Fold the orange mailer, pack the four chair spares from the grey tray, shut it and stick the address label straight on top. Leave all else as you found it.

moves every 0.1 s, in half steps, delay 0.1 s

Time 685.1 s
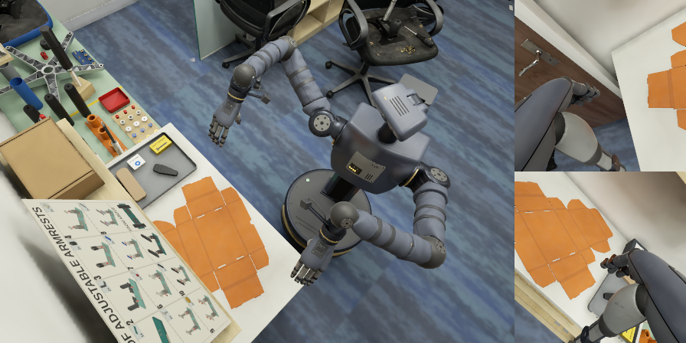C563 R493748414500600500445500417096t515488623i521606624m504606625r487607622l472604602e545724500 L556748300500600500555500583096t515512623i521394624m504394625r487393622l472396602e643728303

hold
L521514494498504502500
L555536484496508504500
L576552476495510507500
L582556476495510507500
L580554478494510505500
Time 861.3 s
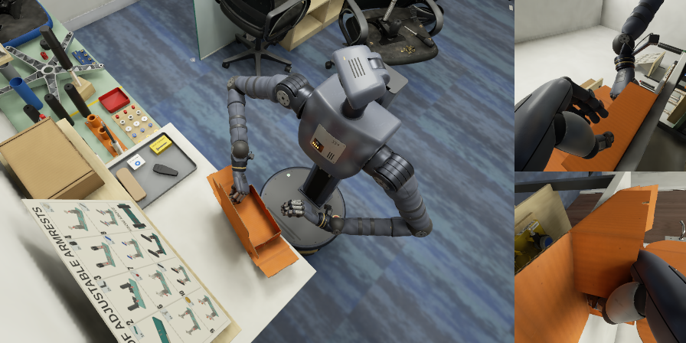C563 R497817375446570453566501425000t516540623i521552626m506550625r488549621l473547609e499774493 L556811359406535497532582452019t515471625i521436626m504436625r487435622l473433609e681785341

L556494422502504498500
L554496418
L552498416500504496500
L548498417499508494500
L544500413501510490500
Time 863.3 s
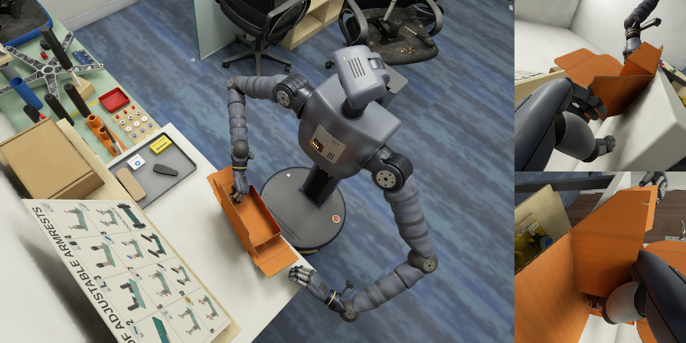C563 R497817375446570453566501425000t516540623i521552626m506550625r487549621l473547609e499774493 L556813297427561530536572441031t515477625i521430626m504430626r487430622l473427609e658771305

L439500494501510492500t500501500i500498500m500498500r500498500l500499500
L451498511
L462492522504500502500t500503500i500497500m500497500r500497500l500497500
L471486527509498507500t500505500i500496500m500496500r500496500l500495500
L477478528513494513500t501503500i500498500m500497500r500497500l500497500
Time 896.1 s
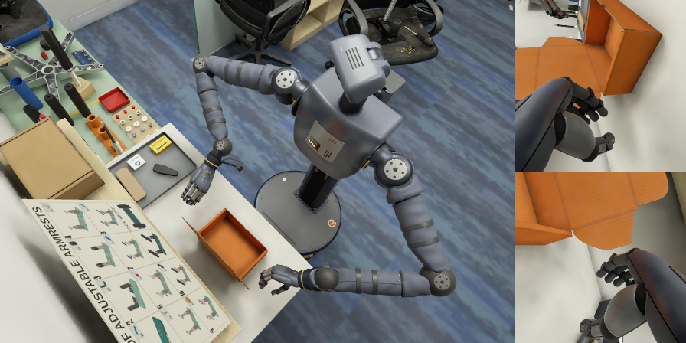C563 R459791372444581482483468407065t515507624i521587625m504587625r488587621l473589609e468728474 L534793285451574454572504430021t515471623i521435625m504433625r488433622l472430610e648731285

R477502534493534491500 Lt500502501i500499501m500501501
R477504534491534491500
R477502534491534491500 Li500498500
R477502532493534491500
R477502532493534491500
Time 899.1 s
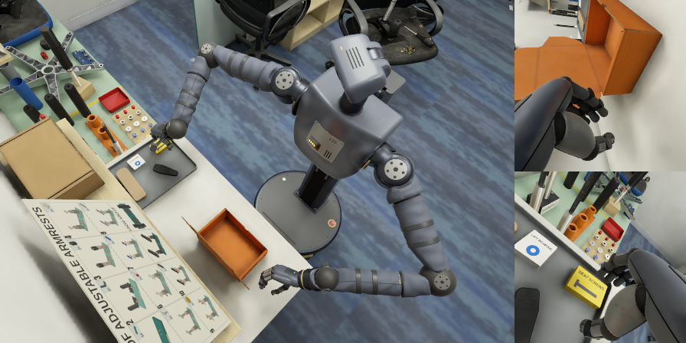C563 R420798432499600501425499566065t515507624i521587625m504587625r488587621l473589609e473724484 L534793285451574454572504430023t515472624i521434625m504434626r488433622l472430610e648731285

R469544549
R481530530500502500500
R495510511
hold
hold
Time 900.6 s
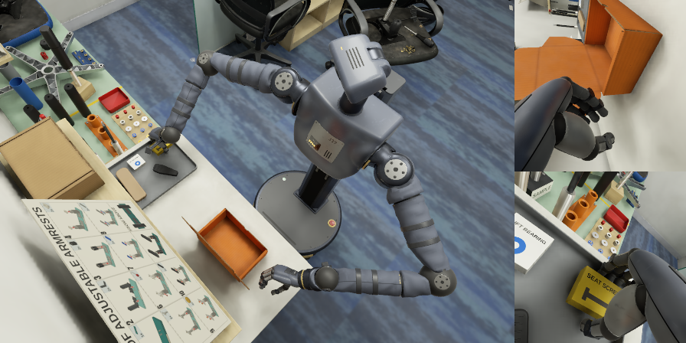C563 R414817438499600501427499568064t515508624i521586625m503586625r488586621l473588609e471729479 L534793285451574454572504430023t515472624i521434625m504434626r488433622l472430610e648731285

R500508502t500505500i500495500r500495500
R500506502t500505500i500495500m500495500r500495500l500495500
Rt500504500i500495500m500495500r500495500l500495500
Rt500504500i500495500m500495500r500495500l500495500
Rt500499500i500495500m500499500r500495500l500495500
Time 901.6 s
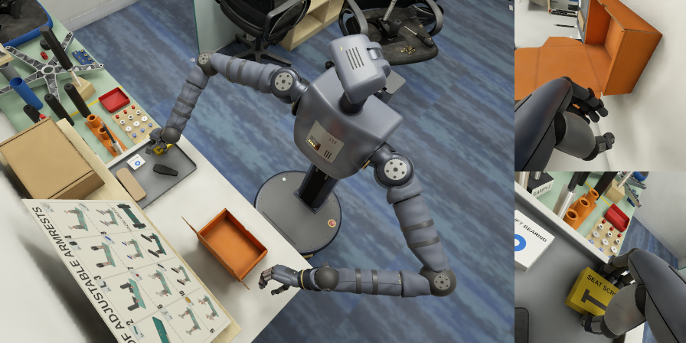C563 R414818438500600500427500568051t516514624i521579625m504579625r487579622l472577609e471729479 L534793285451574454572504430023t515472624i521434625m504434626r488433622l472430610e648731285

Rt499511499
Rm500496500l500499500
R500494500t499512499
R504464496
R507432491
R516418480500498500500
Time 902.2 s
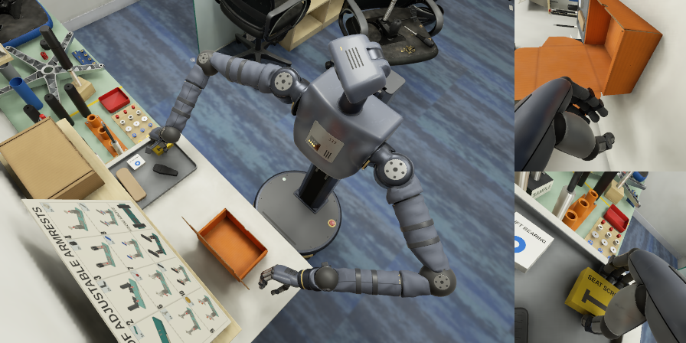C563 R415813437500600500427500568050t516513624i521579625m504579625r487578622l472577609e472727482 L534794285451574454572504430023t515472624i521434625m504434626r488433622l472430610e648731285

R525418467500494500500
R534436454500488500500
R543456443500482500500
R551476431500474498500
R555490424500466498500
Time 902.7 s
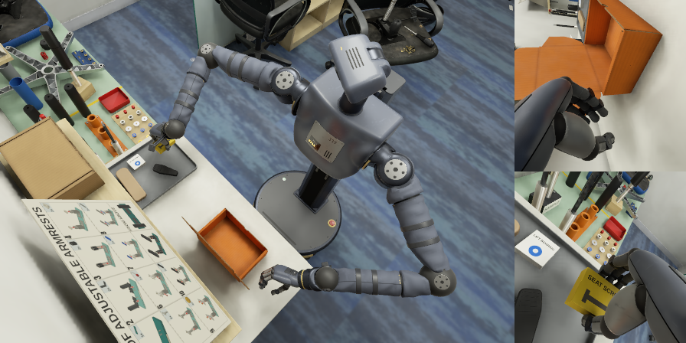C563 R424796426500600500420500560050t516513624i521579625m504579625r487578622l472577609e472724482 L534794285451574454572504430023t515472624i521434625m504434626r488433622l472430610e648731285

R556496422500462500500e487504475
R558498422500462500500
R558496422500464500500
R559498424500464500500
R558498422500464500500t498512498
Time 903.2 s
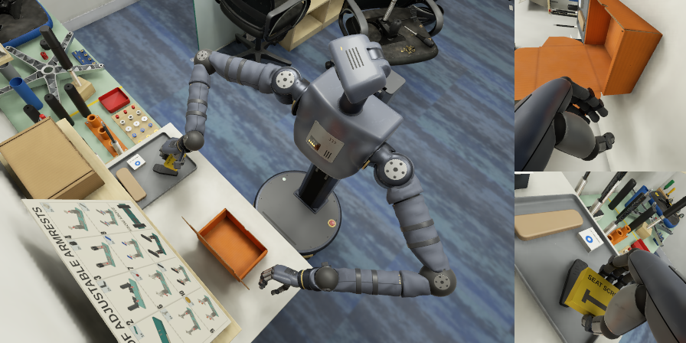C563 R440794404500600501404499528050t516513624i521579625m504579625r487578622l472577609e468727474 L534793285451574454572504430023t515472624i521434625m504434626r488433622l472430610e648731285

R558498422500464498500
R558498422498462498500
R559496424498462500500e487510451
R557496424500464500500
R556496422500464500500
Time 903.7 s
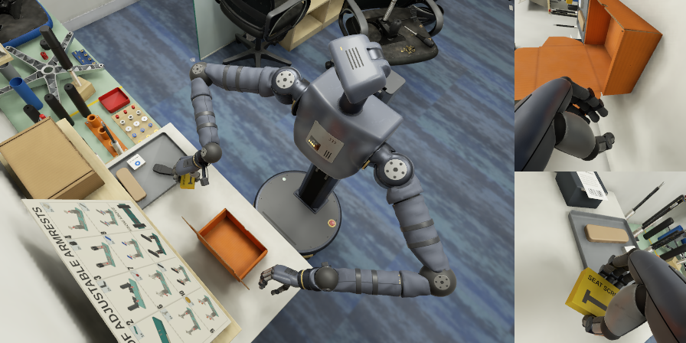C563 R456794382499600500400499493050t515513624i521578625m504579625r487578622l472577609e464731461 L534794285451574454572504430023t515472624i521434625m504434626r488433622l472430610e648731285

R558498422500464500500
R558498422500464500500e492510441
R556496422500462498500e496506438
R557496424500462498500e498506440
R559496424498464500500e500506438
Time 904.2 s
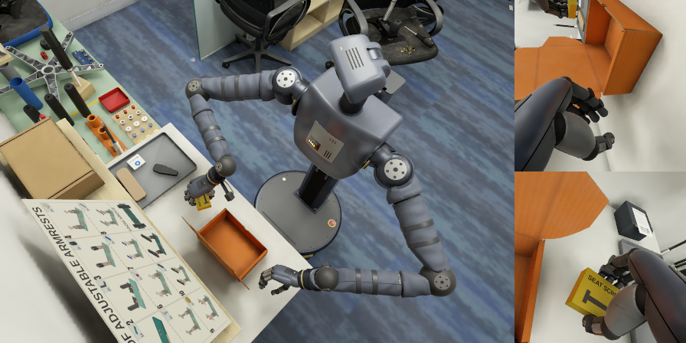C563 R472793361500600501409500458050t515513624i521578625m504579625r487578622l472577609e463735443 L534793285451574454572504430023t515472624i521434625m504434626r488433622l472430610e648731285

R558498422498464500500
R557500424500466500500
R557504428500470500500t500512499r501498499
R556516434498476500500
R551524443498484500500e518516440
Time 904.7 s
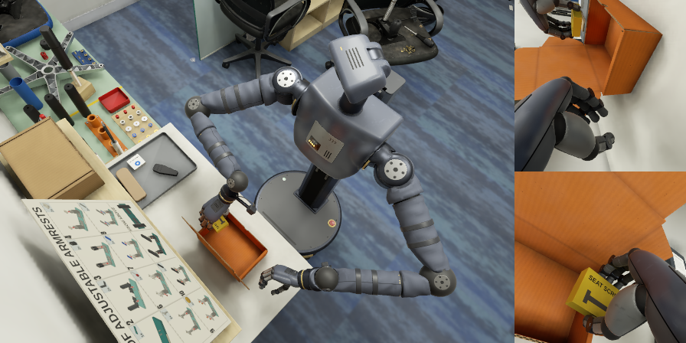C563 R488794340500600500427500432050t514513624i521578625m504579625r488578622l472576609e466738425 L534794285451574454572504430023t515472624i521434625m504434626r488433622l472430610e648731285

R531518467
R509504489500498500500
R500500502t502513499r500499500l500499500
hold
hold
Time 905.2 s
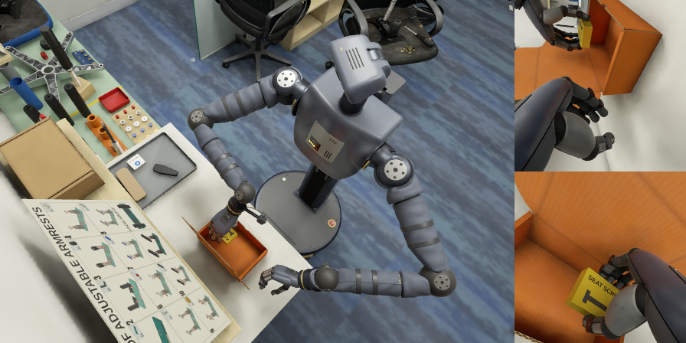C563 R493797334500600500430500428050t515513624i521578625m504579625r488578621l472576609e467739420 L534793285451574454572504430023t515472624i521434625m504434626r488433622l472430610e648731285

hold
R500532500
R500566500
R500574502
R500564500e512526501
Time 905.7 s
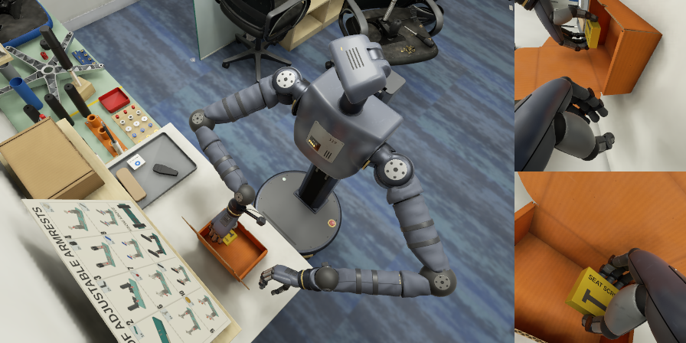C563 R493806334500600501430500428050t515514624i521579625m504579625r488579621l472575609e470745420 L534794285451574454572504430023t515472624i521434625m504434626r488433622l472430610e648731285

R500556500e510520499
R500546500t500509499i500495499m500497499e510520499
R500526502t500503500i500498500m500499500r500499500e506512499
R500506500t500499500i500501500m500501500r500501500l500501500
Rt500498500i500502500m500502500r500503500l500502500
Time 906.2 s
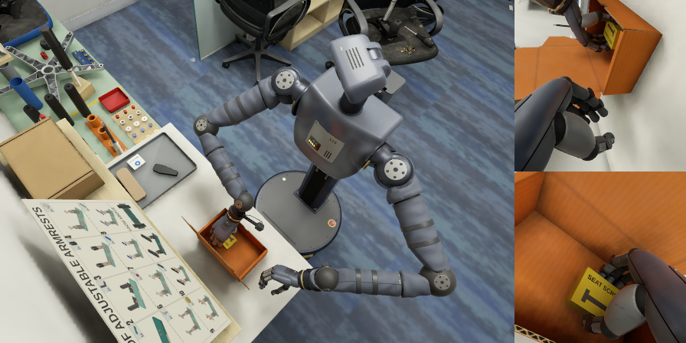C563 R493818334500600500430500428052t515513624i521579625m504579625r488578621l472576609e472749420 L534794285451574454572504430023t515472624i521434625m504434626r488433622l472430610e648731285

Rt500497500i500503500m500504500r500504500l500504500
Rt500496500i500504500m500505500r500505500l500505500
Rt500496500i500505500m500505500r500505500l500508500
Rt500498500
hold
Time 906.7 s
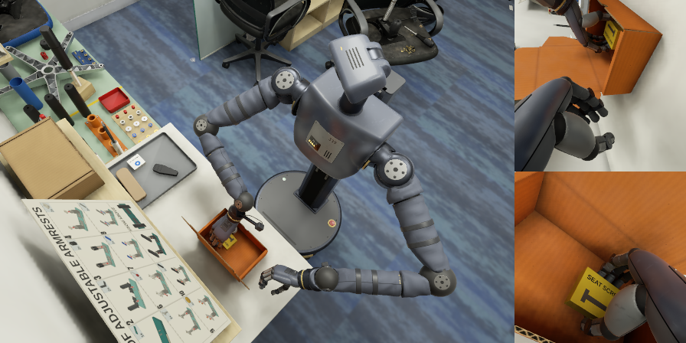C563 R493818334500600500430500428062t515508624i521585625m504585625r488585621l472584609e472749420 L534794285451574454572504430023t515472624i521434625m504434626r488433622l472430610e648731285

hold
Rl500501500
hold
Rl500501500
Rl500502500
hold
R500492500
R500456502
R498418504t500499500i500501500m500502500r500502500l500501500
R491406513e475452515
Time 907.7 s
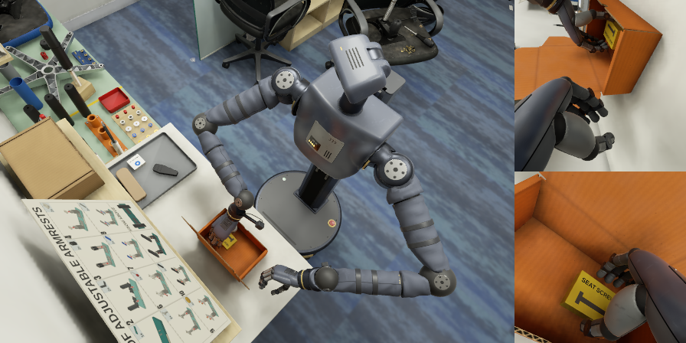C563 R493809334500600500430500428064t515507624i521586625m504586625r488586621l472589609e470745421 L534794285451574454572504430023t515472624i521434625m504434626r488433622l472430610e648731285

R480416524m500501500e473450527
R462438540e475458549
R445460554e477466573
R432480563e483472586
R424494566e489476590
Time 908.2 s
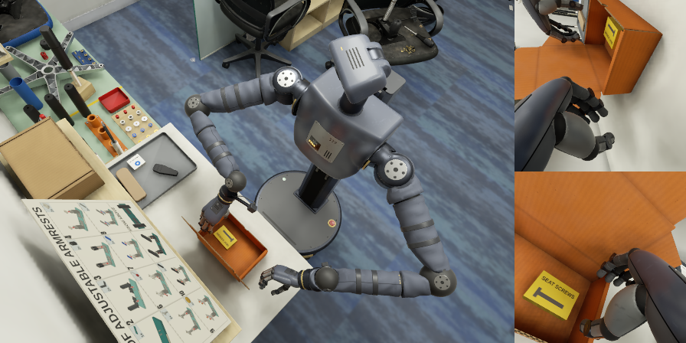C563 R481794346500600500430500428065t515507624i521587625m504587625r488588621l472590609e463734437 L534793285451574454572504430023t515472624i521434625m504434626r488433622l472430610e648731285

R422500564e495478589
R422502564500502500500e501478586
R420502566e506478584
R420502566e510476577
R420502566e513478571
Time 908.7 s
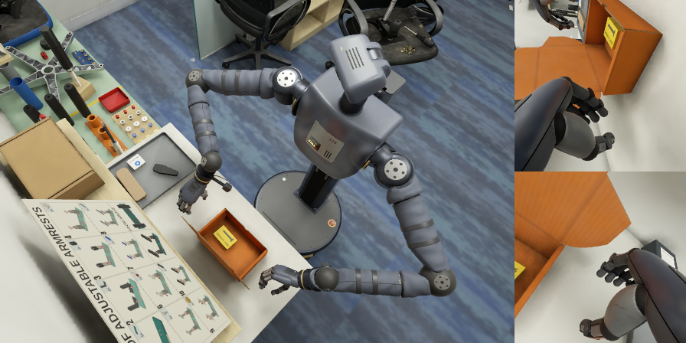C563 R459794364500600500430500429065t515507624i521587625m504587625r488588621l472590609e464728460 L534793285451574454572504430023t515472624i521434625m504434626r488433622l472430610e648731285

R420502566e515474565
R422502566500502500500
R422502564
R420502564
R420502566
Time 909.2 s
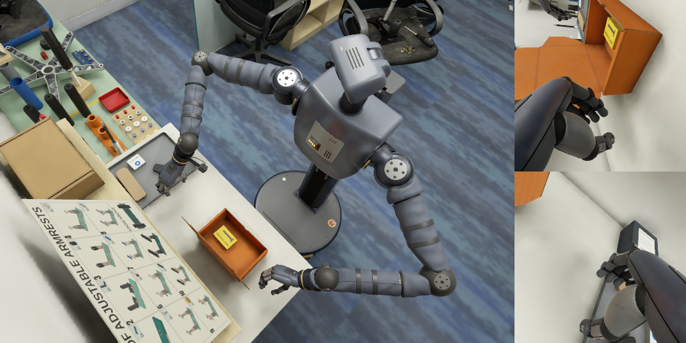C563 R437795382500600500429500430065t515507624i521587625m504587625r488588621l472590609e468723476 L534793285451574454572504430023t515472624i521434625m504434626r488433622l472430610e648731285

R422502566
R422502566500502500500
R420500564
R420500564
R420502566
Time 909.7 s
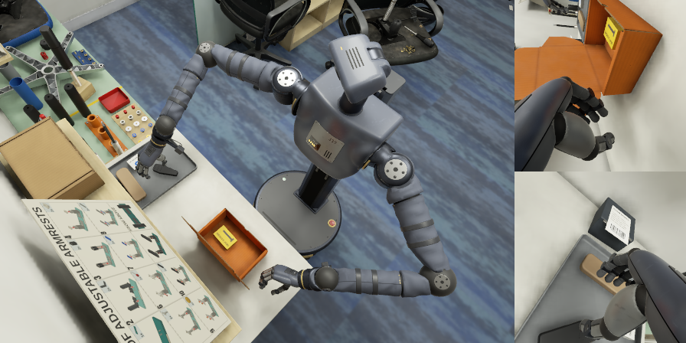C563 R415795400500600500428500430065t515507624i521587625m504587625r488588621l472590609e471720482 L534793285451574454572504430023t515472624i521434625m504434626r488433622l472430610e648731285

R422504564
R428512560
R435524555
R441538550e490514477
R450544541e487518471
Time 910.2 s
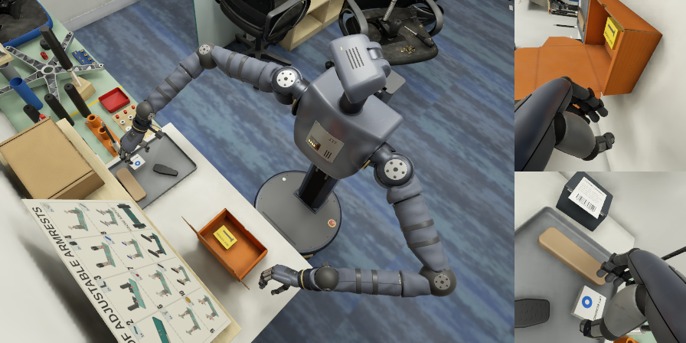C563 R396801417500600500428500430065t515507624i521587625m504587625r488588621l472590609e470723480 L534793285451574454572504430023t515472624i521434625m504434626r488433622l472430610e648731285

R470528523
R491510507
hold
hold
R503522492500498500500
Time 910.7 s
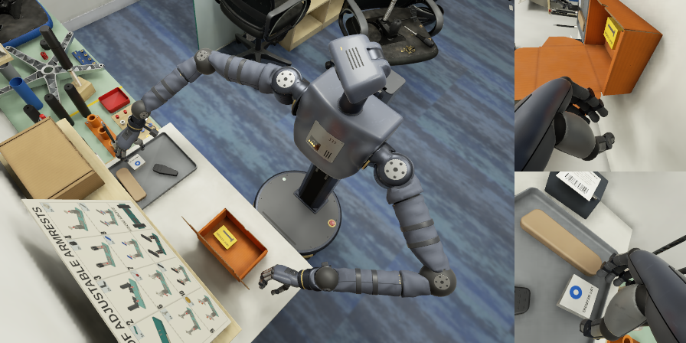C563 R392804420500600500428500430065t515507624i521587625m504587625r488588621l472590609e469725477 L534793285451574454572504430023t515472624i521434625m504434626r488433622l472430610e648731285

R503544486500494500500
R501544486
R499534492500496500500
R502526498
R502522500
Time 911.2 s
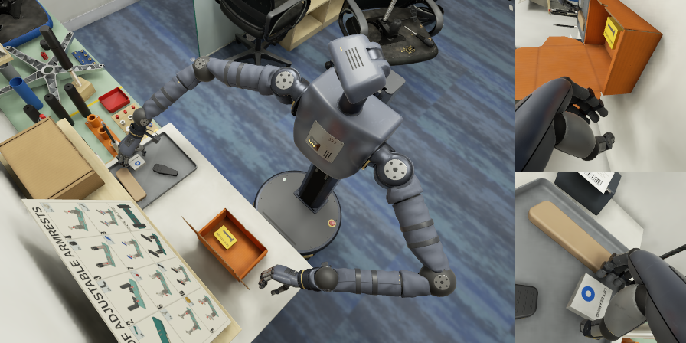C563 R392814417500600500431500427065t515507624i521587625m504587625r488588621l472590609e468731472 L534794285451574454572504430023t515472624i521434625m504434626r488433622l472430610e648731285

R500520500
R500520500
R500512500
hold
Rt500505500i500494500m500495500r500495500l500496500
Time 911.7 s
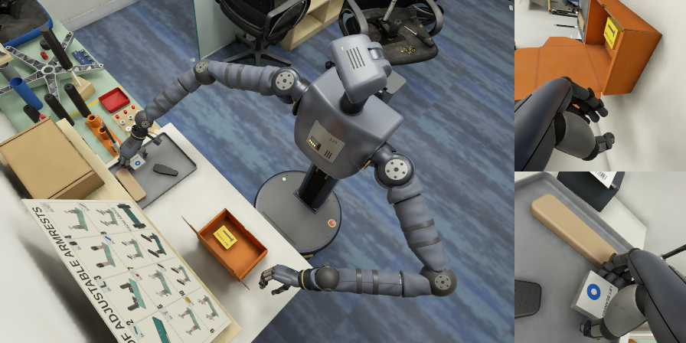C563 R392817417499600499431499428065t515507624i521587625m504587625r488588621l472590609e468733471 L534793285451574454572504430023t515472624i521434625m504434626r488433622l472430610e648731285

hold
Rt500505500i500494500m500495500r500495500l500496500
Rt500504500i500495500m500495500r500495500l500496500
Rt500499500i499500500m500495500r500495500l500495500
Rt499500500i500499500m500501500r500494500l500494500
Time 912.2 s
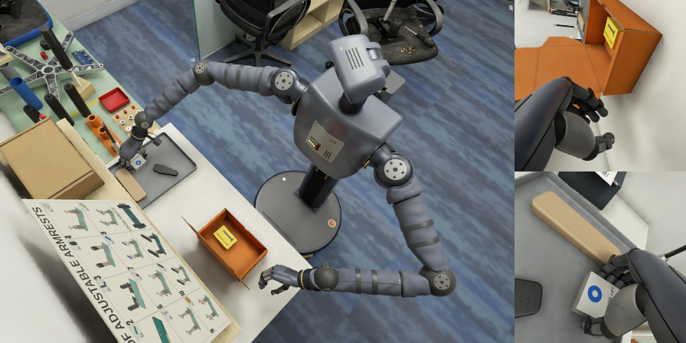C563 R392818417500600500431500427056t515510625i521580625m504580625r488580621l473582609e468733470 L534794285451574454572504430023t515472624i521434625m504434626r488433622l472430610e648731285

Rt500506500i500498500m500501500r499500500
Rt500511500i500495500m500499500r500499500
Rt500513499i500494500
hold
Rt500512498i500492499m500496499r500497500l500498500
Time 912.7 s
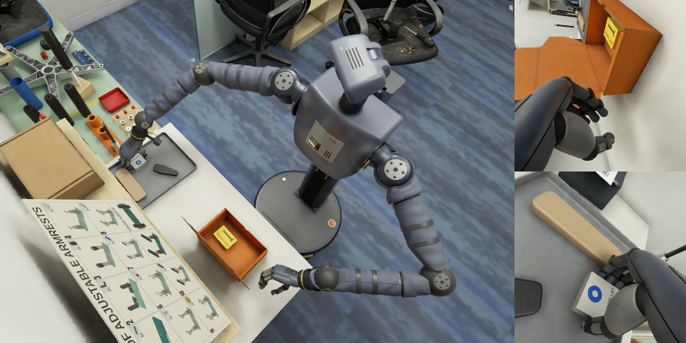C563 R392818417500600500431500427054t516512625i521580626m504581625r488580622l473578609e468733470 L534793285451574454572504430023t515472624i521434625m504434626r488433622l472430610e648731285

Rt500511499
hold
Rt500512499m500497500
hold
R502480498
R506448495
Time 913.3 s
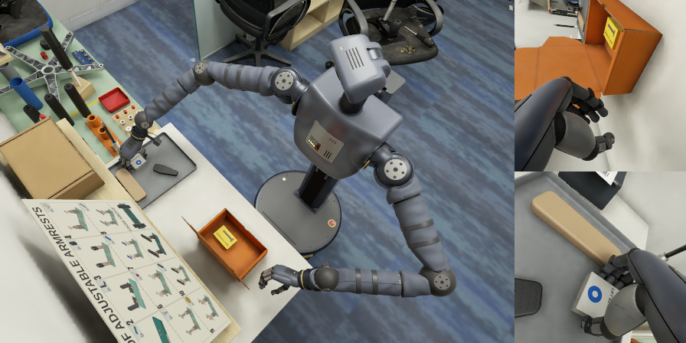C563 R392818417500600500431500427053t516511624i521579625m504580625r487579622l473576609e468732471 L534794285451574454572504430023t515472624i521434625m504434626r488433622l472430610e648731285

R513422489
R526416479
R541426468
R554444456
R565466445e506476516
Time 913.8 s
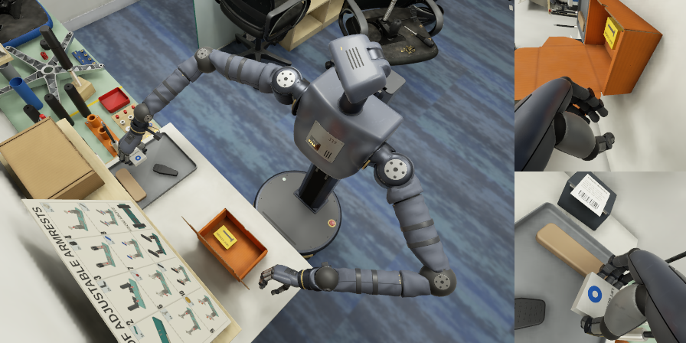C563 R399798411500600500431500427053t516511624i521579625m504580625r487579622l473576609e470722480 L534793285451574454572504430023t515472624i521434625m504434626r488433622l472430610e648731285

R574484436
R580494432
R582500431
R582498431500502500500
R582498431
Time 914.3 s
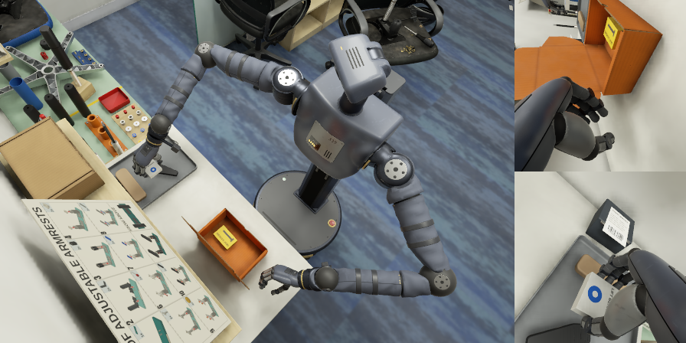C563 R420795393500600500431500427053t516511624i521579625m504580625r487579622l473576609e470721479 L534794285451574454572504430023t515472624i521434625m504434626r488433622l472430610e648731285

R580498432
R580498432e484508465
R580498434500500498500e484510457
R580496432e483514451
R582498431e482514443
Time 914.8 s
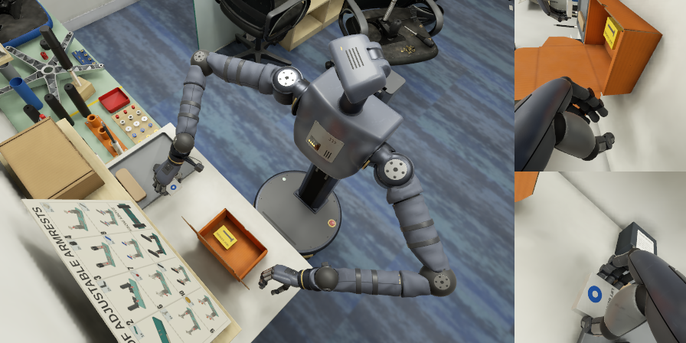C563 R442794375500600500431500428053t516511624i521579625m504580625r487579622l473576609e465724469 L534793285451574454572504430023t515472624i521434625m504434626r488433622l472430610e648731285

R582498431e483518435
R582498433e487522431
R582498433e488518425
R580496432t499513499
R580498432
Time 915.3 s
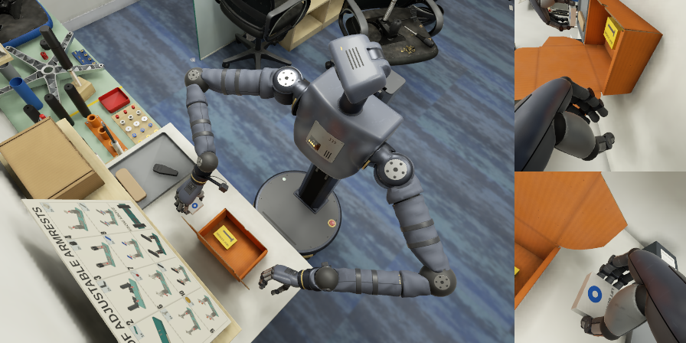C563 R465794356500600500431500428053t516511624i521579625m504580625r487579622l473576609e462729448 L534794285451574454572504430023t515472624i521434625m504434626r488433622l472430610e648731285

R582498433
R582498433e509516405
R580498432
R580496432
R580498434
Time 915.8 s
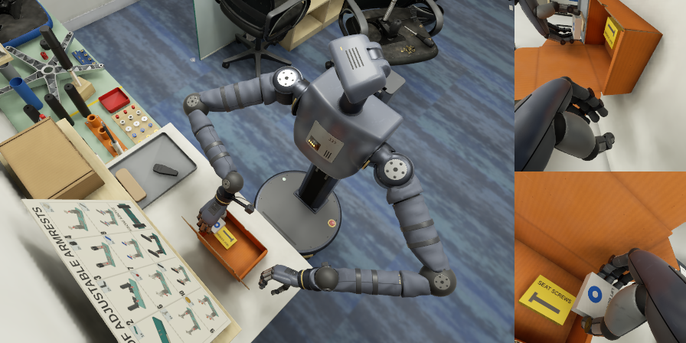C563 R487793337500600500431500428053t515511624i521579625m504580625r487580622l473576609e465735423 L534793285451574454572504430023t515472624i521434625m504434626r488433622l472430610e648731285

R578502434e535516408
R574512438e541516411
R566522441e545520423
R548524457e537518446
R522512482
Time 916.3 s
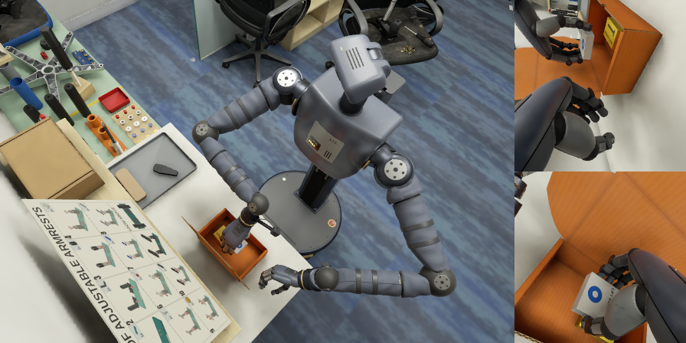C563 R507796320500600500431501428053t515511624i521579625m504580625r487580622l473576609e476740401 L534793285451574454572504430023t515472624i521434625m504434626r488433622l472430610e648731285

R504502498498502500500
hold
R498500502500500500500
hold
R500504500
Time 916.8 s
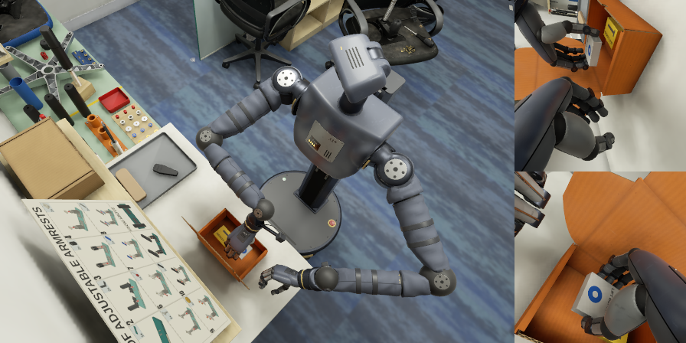C563 R509797319500600500430500428053t515511624i521579625m504580625r487580622l473576609e476740401 L534794285451574454572504430023t515472624i521434625m504434626r488433622l472430610e648731285

R500532502
R500562502
R500572500
R500566500e512528501
R500556502e512522499
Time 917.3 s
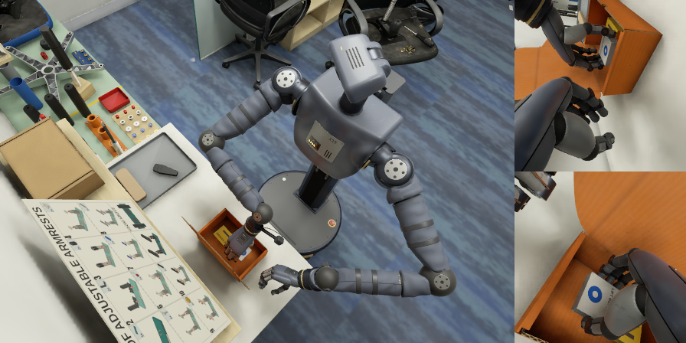C563 R509810319500600500430500428053t515511624i521579625m504580625r487580622l473576609e479747401 L534794285451574454572504430023t515472624i521434625m504434626r488433622l472430610e648731285

R500544500t500509500i500495500m500498500e510520501
R500526500t500503500i500498500m500499500r500499500
Rt500499500i500501500m500501500r500501500l500501500
Rt500498500i500502500m500502500r500503500l500503500
Rt500497500i500504500m500504500r500504500l500504500
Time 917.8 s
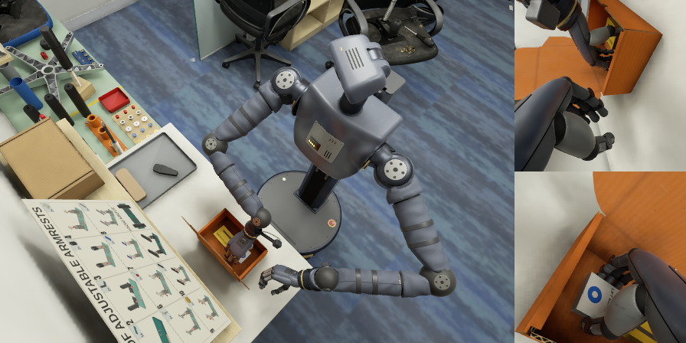C563 R509818319500600500430500428056t515509624i521580625m504581625r487580622l473577609e481750401 L534794285451574454572504430023t515472624i521434625m504434626r488433622l472430610e648731285

Rt500496500i500504500m500505500r500505500l500505500
Ri500506500m500505500r500506500l500508500
Rt500499500i500504500
hold
Rl500501500
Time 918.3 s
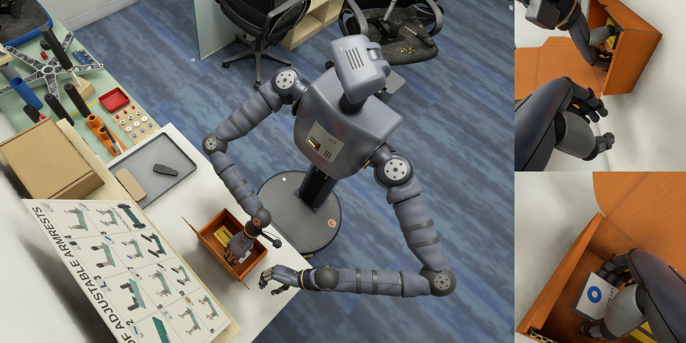C563 R509818319500600500430500428066t515506625i521587625m504587625r487588622l473588609e481750401 L534794285451574454572504430023t515472624i521434625m504434626r488433622l472430610e648731285

Rl500501500
Rl500502500
Rl500502500
R500494500
R500458500
R498418504i500501500m500501500l500501500
R491406513e473452507
